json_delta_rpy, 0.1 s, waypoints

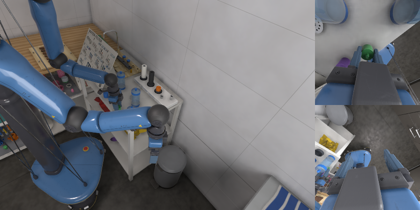R 592 -300 240, 0 0 -100, 0 -100 0, 94. L 392 119 33, 13 -4 -99, -27 -96 0, 35. Base. Camera 523 -698 931, 10 69 -72, 99 -4 11

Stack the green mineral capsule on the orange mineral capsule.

{"right": {"position": {"x": -0.3, "y": 0.1, "z": 0.2}}, "left": {"position": {"x": 8.2, "y": 21.1, "z": 27.9}, "rotation": {"roll": -0.1, "pitch": -0.2, "yaw": 0.5}, "grip": 0.26}, "base": {"forward": -0.2, "left": 0.4, "turn_left": 0.0}}
